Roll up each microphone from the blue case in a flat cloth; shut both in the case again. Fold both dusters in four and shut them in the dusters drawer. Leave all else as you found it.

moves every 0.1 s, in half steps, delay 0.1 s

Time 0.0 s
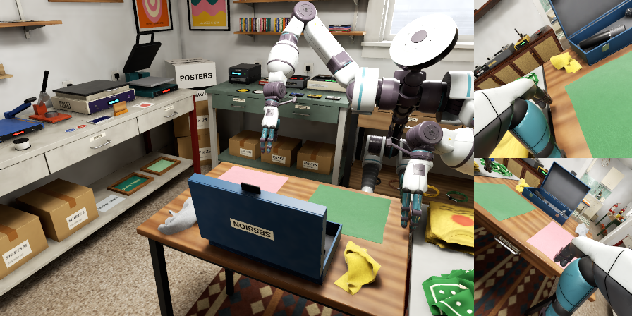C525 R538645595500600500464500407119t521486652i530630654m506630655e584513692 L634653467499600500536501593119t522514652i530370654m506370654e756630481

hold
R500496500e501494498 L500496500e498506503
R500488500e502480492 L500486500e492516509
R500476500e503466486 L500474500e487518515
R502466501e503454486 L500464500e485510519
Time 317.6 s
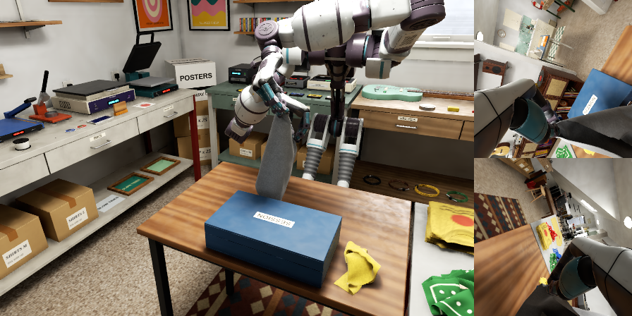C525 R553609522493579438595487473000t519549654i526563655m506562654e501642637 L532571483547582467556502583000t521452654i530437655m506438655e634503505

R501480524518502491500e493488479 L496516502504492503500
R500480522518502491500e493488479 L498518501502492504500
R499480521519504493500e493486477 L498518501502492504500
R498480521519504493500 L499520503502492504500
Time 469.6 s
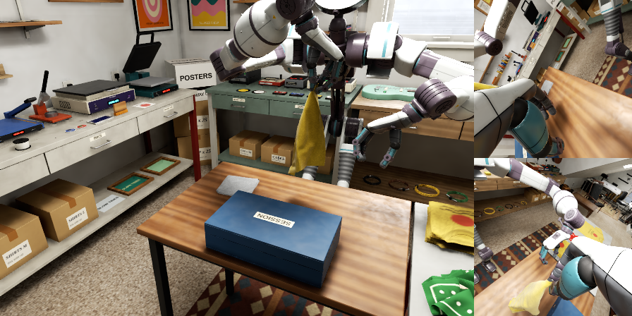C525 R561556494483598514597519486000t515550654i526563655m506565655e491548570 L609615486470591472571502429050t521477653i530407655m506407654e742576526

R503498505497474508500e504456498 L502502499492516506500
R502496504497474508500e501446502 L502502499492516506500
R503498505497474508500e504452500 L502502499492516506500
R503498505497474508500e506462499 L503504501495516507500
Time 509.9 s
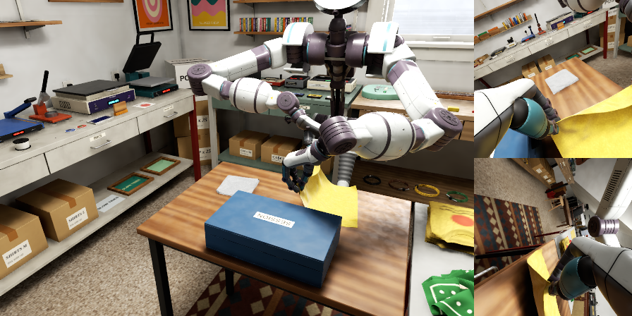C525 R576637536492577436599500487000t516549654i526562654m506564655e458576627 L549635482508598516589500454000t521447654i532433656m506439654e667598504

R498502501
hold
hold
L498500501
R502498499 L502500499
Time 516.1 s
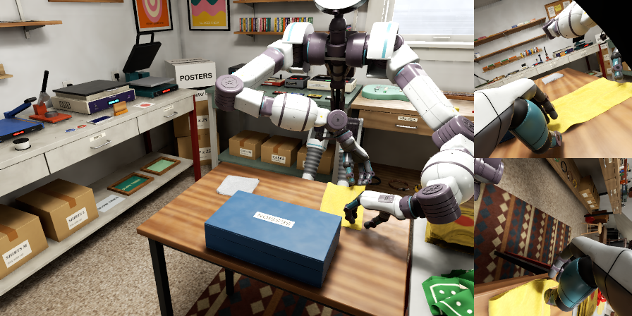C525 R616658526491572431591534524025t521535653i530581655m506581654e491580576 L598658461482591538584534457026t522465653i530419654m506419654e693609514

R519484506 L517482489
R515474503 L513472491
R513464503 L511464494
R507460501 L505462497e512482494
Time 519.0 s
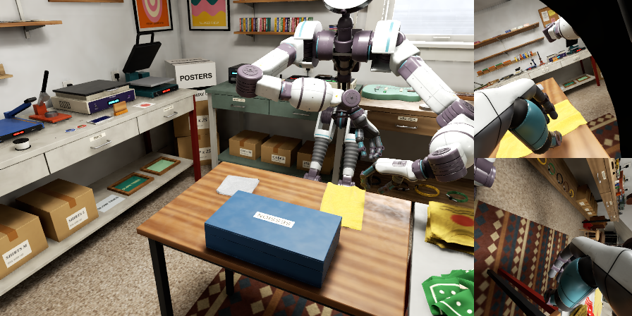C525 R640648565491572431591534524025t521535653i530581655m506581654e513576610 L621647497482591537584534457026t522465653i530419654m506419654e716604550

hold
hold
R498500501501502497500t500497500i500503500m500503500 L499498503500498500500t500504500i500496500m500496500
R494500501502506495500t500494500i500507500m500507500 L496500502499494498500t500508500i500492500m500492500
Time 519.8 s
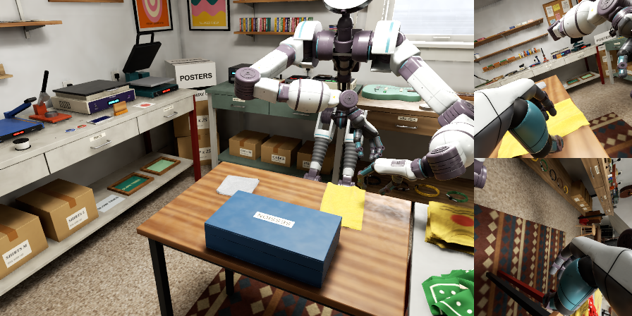C525 R638648565490574434594528517044t521526653i530591655m506591654e510580614 L619647497482592536587532463047t521475653i530408654m506408654e719604551

R477502503507528478500 L487498505495476496500t500511500i500490500m500490500
R477502503507528478500 L487498505495476496500t500511500i500490500m500489500
R477504503507530478500 L487498505495476496500t500511500i500490500m500489500
R479504502505530479500 L485498506495476496500t500511500i500489500m500489500
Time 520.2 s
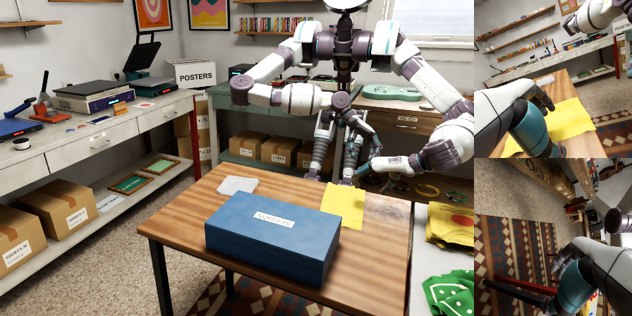C525 R634648566489579440599514500059t521518653i530598655m506598654e505589624 L617647498481593530593527476075t521489653i530394654m506394654e725605554

R479502502507528478500 L487496505495474494500t500509500i500491500m500491500
R477502503507528478500 L486498507495474494500t500506500
R476502501505528479500 L486498507495476496500e530488509
R475504504505530479500 L485498506495476496500
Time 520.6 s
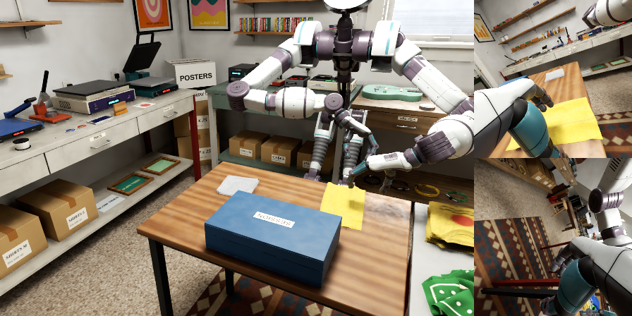C525 R629649566490584447598499480060t521518653i530598655m506599654e501599635 L614646498480595523597522492099t521501653i530382655m506382654e731604556

R476502501505530479500 L484496504495476496500
R477504503507528478500 L485500506495476494500
R477502503505528479500e494536553 L485498506495476494500
R475502504505528479500e494536553 L486496503495476494500
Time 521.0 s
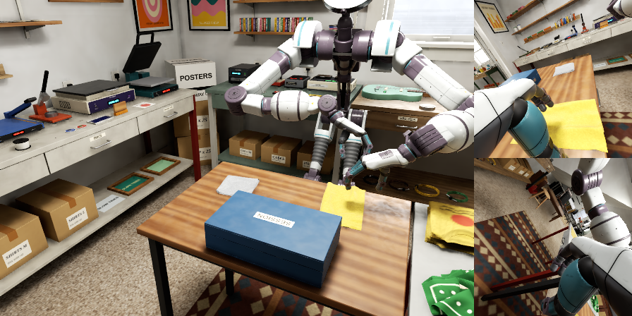C525 R625650567492588453591487460060t521518653i530598655m506599654e500608646 L611646499481597517598518508100t521502653i530382654m506382654e735602558

R477504503507530478500e499538555 L487498505495476496500
R476504501507530478500e502538555 L485498506495476496500
R476502501505530479500e503536555 L484496504495476496500
R475506504505528479500 L485500506495476494500
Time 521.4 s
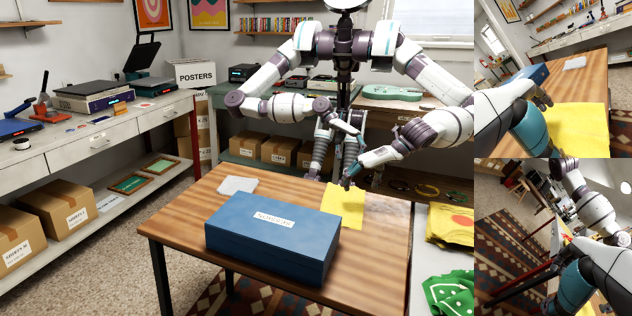C525 R620650568497591459578476442060t521518653i530598655m506599654e499614657 L608645500482598511596515524100t521502653i530382654m506382654e738600558

R475504504505528479500 L487502505495476494500
R475504504502528479500 L486500503497476495500
R476506506499526480500 L486504503497476495500
R476508506496526479500 L487504505497476495500
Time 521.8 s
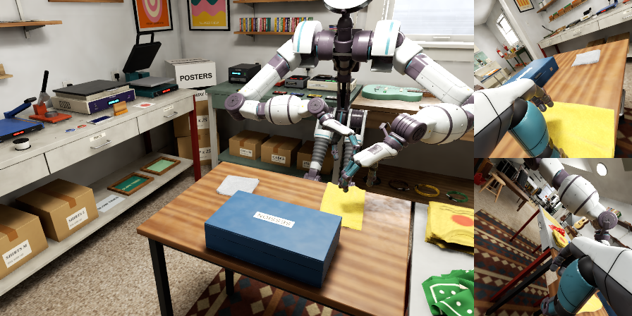C525 R615651569503593463561469427060t521518653i530598655m506599654e500621668 L605646500485599506591512539100t521502653i530382654m506382654e739600558

R476508506492524480500 L485506506497476495500
R476512506490524480500 L486506503497474495500
R476514506486522482500 L486508503499474494500
R478514505482522482500e530542588 L488508504499476494500
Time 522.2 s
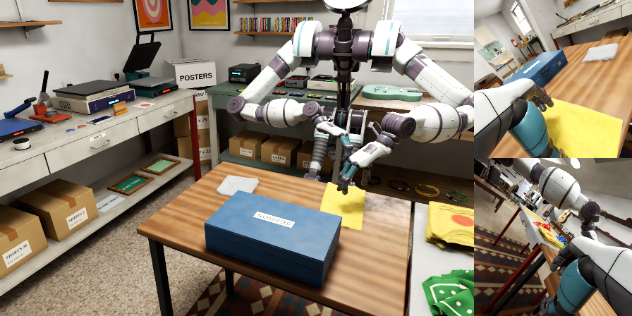C525 R611652569509590458542458419060t521518653i530598655m506599654e503629682 L602647501487599503583509554100t521502653i530382654m506382654e736602558

R477514507477522482500 L487510505499476494500
R477516507474520484500 L487510505499476494500
R478518509472520485500 L488510502499476494500e476514497
R478520509472520485500 L488510502499476494500
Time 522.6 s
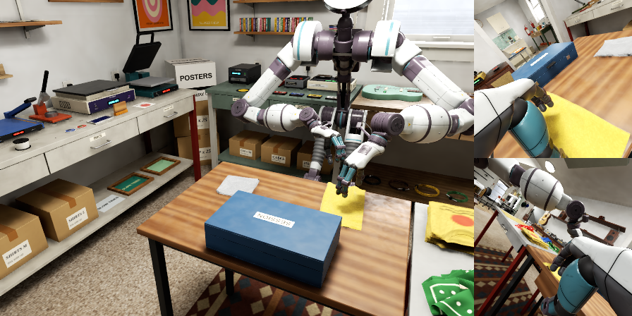C525 R606654570514582445524443421060t521518653i530598655m506599654e510637701 L600649501491600501573506568100t521502653i530382654m506382654e732606558

R480520508471520483500e602556614 L488510502499474494500
R479520507471520483500e614554608 L488512504499474494500
R479520507469520484500e629550602 L487512505500476496500
R481518507472520485500e646548596 L488512502500476496500
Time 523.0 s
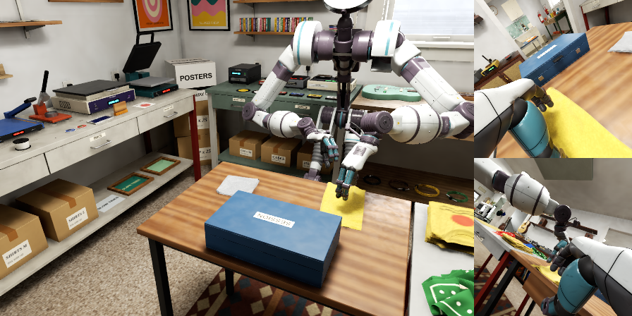C525 R602657571514569429506428431060t521518653i530598655m506599654e527647722 L598651502494600500560503580100t521502653i530382654m506382654e727609558

R485516506476518488500e649542579 L489508501500480496500
R487516505481516490500e637532560 L492508502500484496500
R488514502485514492500e614522542 L493506499500486496500
R488516504485512492500e571512524 L492508502500484496500
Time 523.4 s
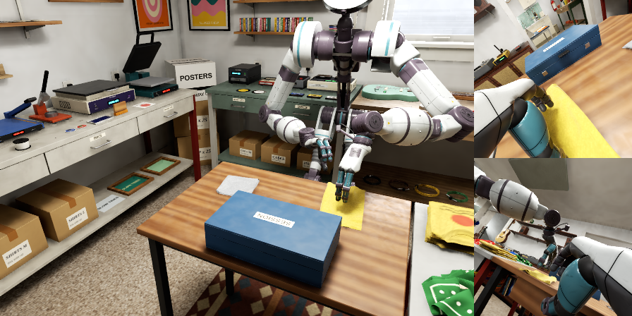C525 R598659571511555417491418444060t521518653i530598655m506599654e552654738 L596652502497600500548502588100t521502653i530382654m506382654e721613558

R488514502481514490500e510502502 L491508500500482496500
R488512502481512490500e471496488 L490506503500484496500
R489506501486510491500e470496486 L492506502500490496500
Re485500492 L496506502499494498500
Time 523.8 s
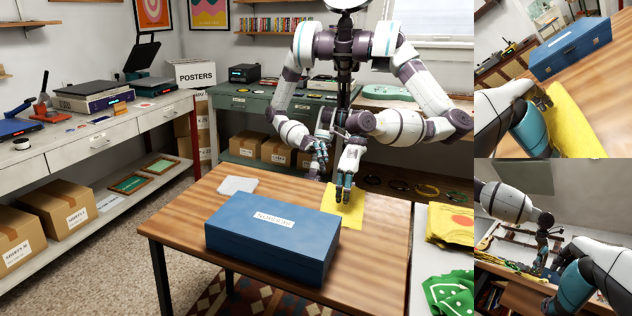C525 R595661572507544411481413455060t521518653i530598655m506599654e558655740 L594654502499600500538500593100t521502653i530382654m506382654e716615558

R500500500497502499500 L500502500
hold
hold
R500502500
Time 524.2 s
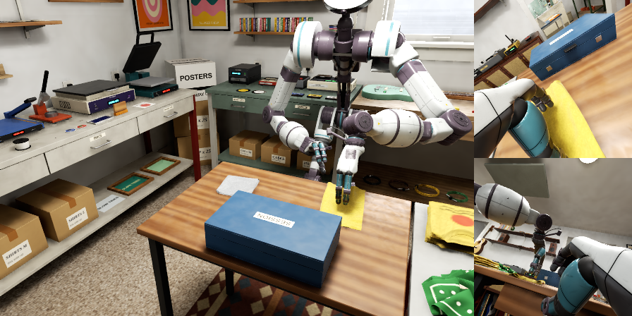C525 R594662572506541409479412458060t521518653i530598655m506599654e555655738 L594654502500600500535500594100t521502653i530382654m506382654e715616558

hold
L500502500
L500506500
L500512500
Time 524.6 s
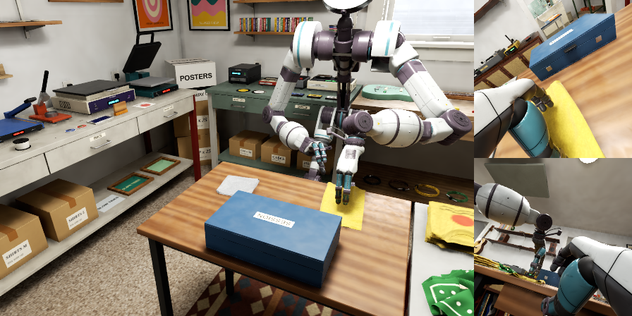C525 R594662572506542409479412458060t521518653i530598655m506599654e555655738 L594655502500600500535500594100t521502653i530382654m506382654e715616558

L500516500
L500518500
L500518500
L500514500500502500500
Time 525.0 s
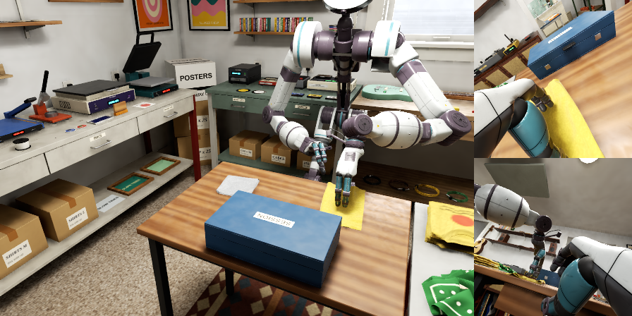C525 R594662572506542409479412458060t521518653i530598655m506599654e555655738 L594657502500600500535500594100t521502653i530382654m506382654e715617558

L500508500
hold
L500502500
hold
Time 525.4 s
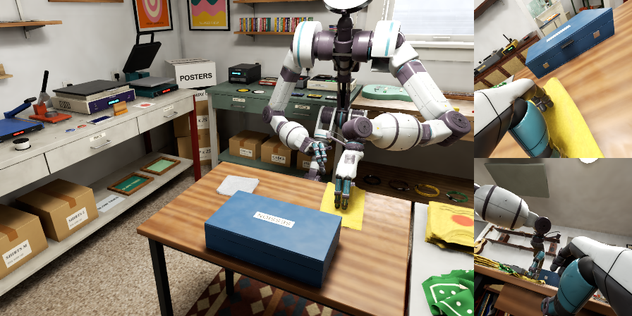C525 R594662572506542409479412458060t521518653i530598655m506599654e555655738 L593659502500600500536500593100t521502653i530382654m506382654e715618559

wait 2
L500502500
hold
L500504500
hold
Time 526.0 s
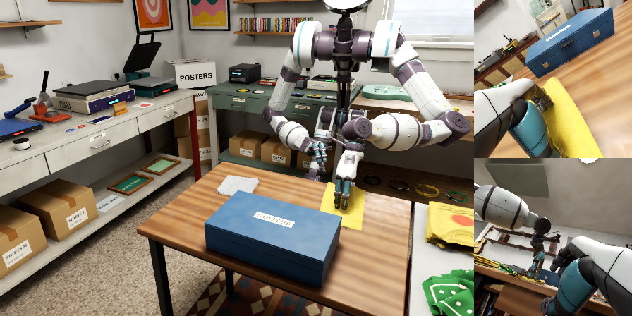C525 R594662572506542409479412458060t521518653i530598655m506599654e555655738 L593660502500600500536500593100t521502653i530382654m506382654e715618559

L500504500
hold
hold
hold
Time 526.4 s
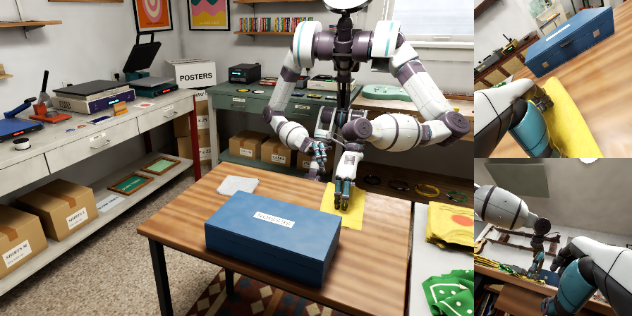C525 R594662572506542409479412458060t521518653i530598655m506599654e555655738 L593660502500600500536500593100t521502653i530382654m506382654e715618559

hold
L501502502
L500504504
L499504507
L499504512500502500500
L498504514502504499500
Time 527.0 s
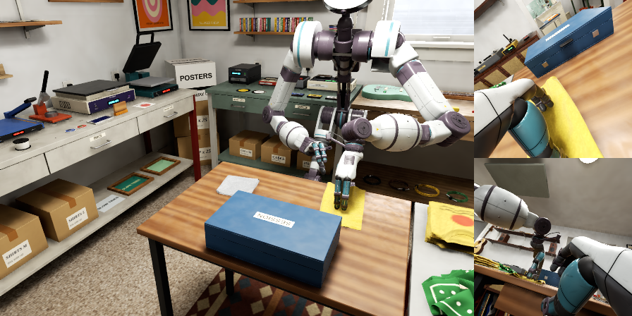C525 R594662572506542409479412458060t521518653i530598655m506599654e555655738 L593661503500600500536500593101t521502653i530382654m506381654e715618559

L497502515502504499500m500501501
L497502515502504499500
L498504517m500502501
L498504517502504499500
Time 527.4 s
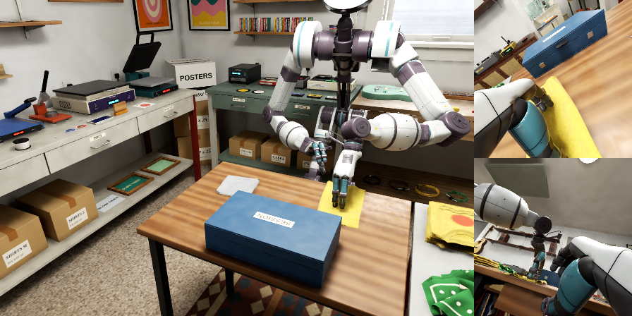C525 R594662572506542409479412458060t521518653i530598655m506599654e555655738 L593661506500600499539500592101t521502653i530382654m505380654e716619560

L498504517502504499500m501503500
L497504515502504499500
L497502515502504499500m501503500
L496502518502504499500
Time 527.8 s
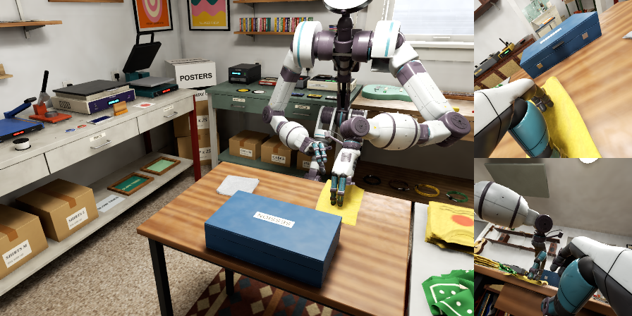C525 R594662572506542409479412458060t521518653i530598655m506599654e555655738 L592661509500600499541501591101t521502653i530382654m506381654e716619560

L498502517502504499500
L497502515503504501500m500502501
L497502513
L497504508502502499500
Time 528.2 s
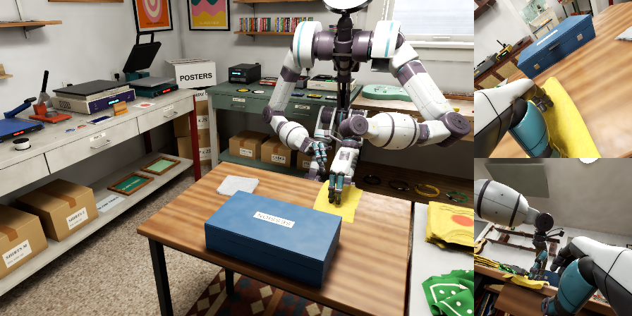C525 R594662572506542409479412458060t521518653i530598655m506599654e555655738 L592661513500600499543500590100t521502653i530382654m506382655e717619561

R500500500 L498504505502502499500
hold
L499504503
Lm501501500
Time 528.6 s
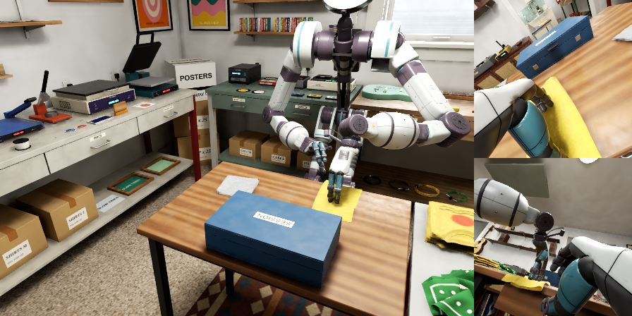C525 R594662572506542409479412458060t521518653i530598655m506599654e555655738 L592660513500600499544500590100t521502653i530382654m506382655e717620561

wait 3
L502500499
L504494498
L511484494m499500500
L516478492m499499500
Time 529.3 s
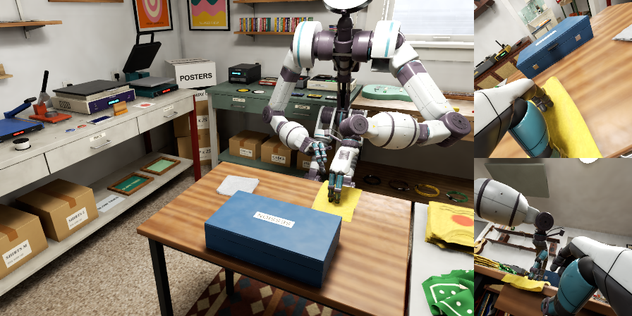C525 R594662572506542409479412458060t521518653i530598655m506599654e555655738 L592660513501600500544500590100t521502653i530382654m507383655e717619561

L528480485501500502500
L537488481501498502500
L544496477500496500500
L545500479500496500500
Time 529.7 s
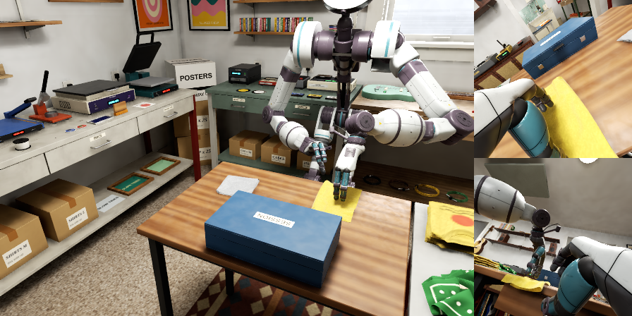C525 R594662572506542409479412458060t521518653i530598655m506599654e555655738 L597657511500600500544500590100t521502653i530382654m506382655e722617561

L545502479e541480506
L544504480498498501500
L536510482498498501500
L528520488500498500500
